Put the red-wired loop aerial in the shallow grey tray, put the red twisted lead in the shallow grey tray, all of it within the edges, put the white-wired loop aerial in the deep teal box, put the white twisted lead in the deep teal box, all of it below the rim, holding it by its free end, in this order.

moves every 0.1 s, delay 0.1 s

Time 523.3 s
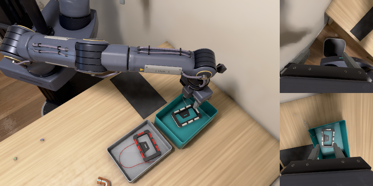C560 R548685354507600503557499418039e464621353 L486655461500600500468500405110e431573512

R501499555502486493500
R502504555502487493500e499494506
R501508553502488493500
R501511550501488493500
R501513547501488493500
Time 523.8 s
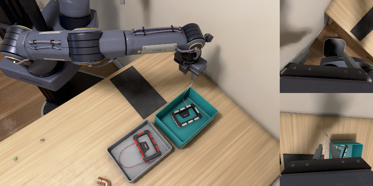C560 R549686380518598509573493432027e463617355 L486655461500600500468500405110e431574512

R500512535500491494500
R499508521499491496500
R499504510495476496500
R499501503490457494500
R499500499488449493500e501510491
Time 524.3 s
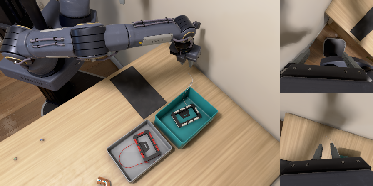C560 R549692397524596512591481464027e465618358 L486655461500600500468500405110e431574512

R499499499488451494500
R499499500492469496500
R499499500497489498500
hold
hold
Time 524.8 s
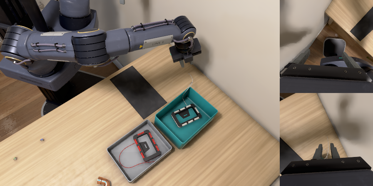C560 R549692397525596512594473522027e465620356 L486655461500600500468500405110e431574512

R502509500499500499491
R506519501497500499500
R510531502496500498500
R513537502495500497500
R512534501495500497500
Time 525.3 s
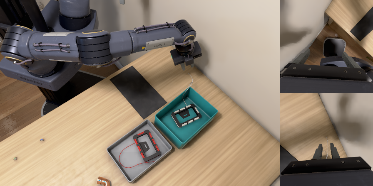C560 R553702397526596508593472524017e469626361 L486655461500600500468500405110e431574512

R509526501
R506521501499500498500
R505516501e505515503
R502508500e504511501
hold
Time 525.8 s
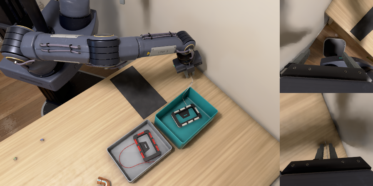C560 R557715398529596505592471525018e473634364 L486655461500600500468500405110e431574512

hold
R499500500500500500483
hold
hold
hold
R499497500
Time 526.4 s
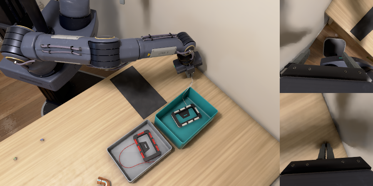C560 R557715398529596505592471525000e473634364 L486655461500600500468500405110e431574512

R498492500
R497487500
R496483500
R494481500
R494484500
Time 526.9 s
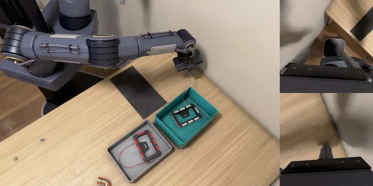C560 R557709398529596505592471525000e471629363 L486655461500600500468500405110e431574512

R495487499
R497493499
hold
hold
hold
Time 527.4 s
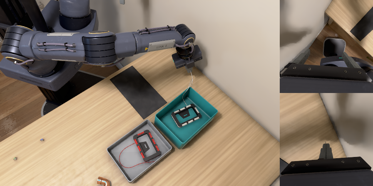C560 R555705398529596505592471525000e470627362 L486655461500600500468500405110e431574512

hold
hold
hold
R500499500
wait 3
R495490499
R490479497499499500500
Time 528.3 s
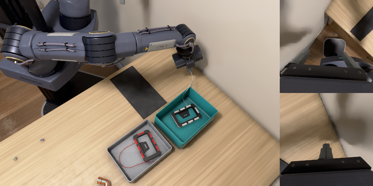C560 R555705398529596505592471525000e470627362 L486655461500600500468500405110e431574512

R483467493
R477461490499500501500
R473458483499500504500
R470460477499499506500e480478481
R469465471498499509500
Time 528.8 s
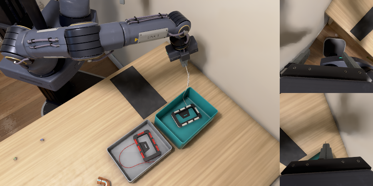C560 R544686392526597503593474526000e462614356 L486655461500600500468500405110e431574512

R470470465497500511500
R473475459497500512500
R476479454498499512500
R480485450498499511500
R484490448498499508500
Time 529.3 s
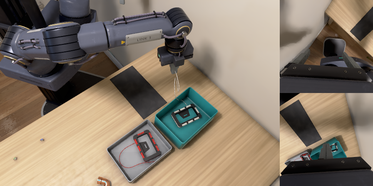C560 R530672371507600499596494528000e453606348 L486655461500600500468500405110e431574512

R489496446498500504500
R494501446498500502500
R500508447498499500500e498514484
R505514450498499500500
R509524456498499500500
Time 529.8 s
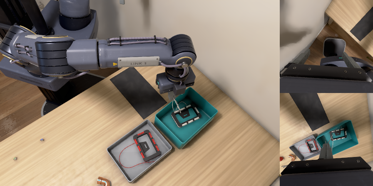C560 R528674339501600496596500529000e449611339 L486655461500600500468500405110e431574512

R512533465498499499500
R512541483498500499500
R510547498497500499500
R506545508
R502542510498499499500
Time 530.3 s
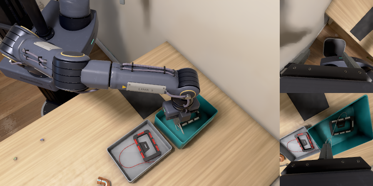C560 R534696331502600492595501530000e455623337 L486655461500600500468500405110e431574512

R500535507498499499500
R501527507
R504517512
R507509520e509509507
R508503521
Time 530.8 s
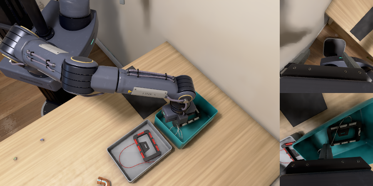C560 R535709336503600490595501531000e458628338 L486655461500600500468500405110e431574512

R507500518
R503500510
hold
hold
hold
R499499501500522497500
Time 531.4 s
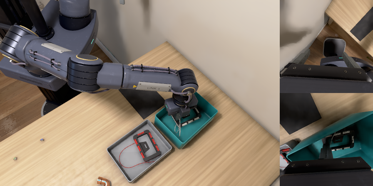C560 R538710342503600490595500531000e461630341 L486655461500600500468500405110e431573512

R499499501501545495500
R500498501502553494500
R499499500502554495500
R499499500502554495500e502499504
R499499500502553495500
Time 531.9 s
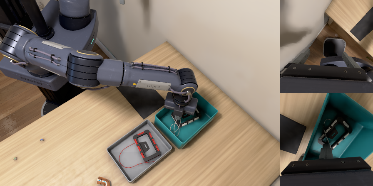C560 R538710342503599490587493451000e461627344 L486655461500600500468500405110e431573512

R499499500502554495500
R499499500501554495500
R499499500501554494500
R499499501502553494500
R499499500502553495500e502499504
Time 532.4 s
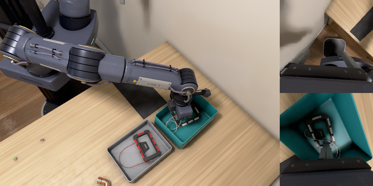C560 R538710342503599490513490401000e462624347 L486655461500600500468500405110e431574512

R499499500502550495540
R499500500501532497540
R499499500500511499540
R499499501500501500540
R499499500500500500540
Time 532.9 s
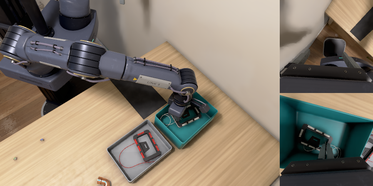C560 R538710342503599490447493415018e463623348 L486655461500600500468500405110e431573512

R499500500500500500535
hold
R499499500
hold
hold
R500490500
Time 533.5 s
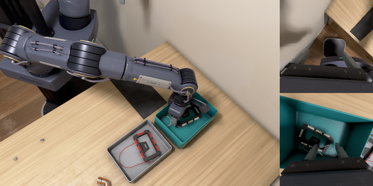C560 R538710342503599490447493415060e463623348 L486655461500600500468500405110e431573512

R501480500501500500500
R501467499
R502458499501500500500
R503451500502500500500
R502451500502500501500
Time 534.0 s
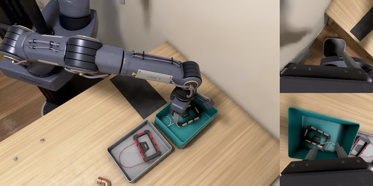C560 R539694342503600492447495415060e461617350 L486655461500600500468500405110e431573512

R502453500502500501500
R502457501502500501500
R501468501502500501500
R500479501
R499490500
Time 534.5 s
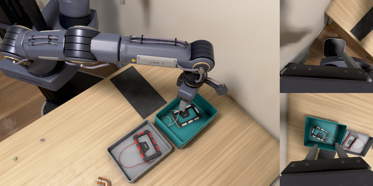C560 R541673342501600496447497415060e462615354 L486655461500600500468500405110e431573512

hold
hold
hold
hold
R499499500501500500500
hold
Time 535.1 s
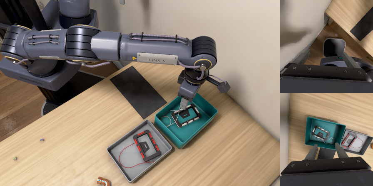C560 R541671342501600496447497415060e462615354 L486655461500600500468500405110e431573512

R499500500500500500500
hold
hold
hold
hold
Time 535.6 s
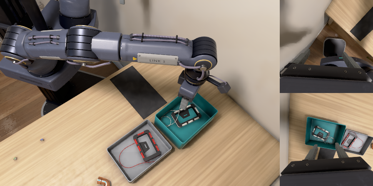C560 R541671342501600496447497415060e462615354 L486655461500600500468500405110e431573512

hold
hold
hold
hold
hold
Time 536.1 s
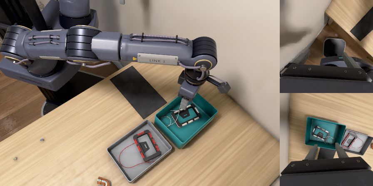C560 R541671342501600496447497415060e462615354 L486655461500600500468500405110e431573512

done
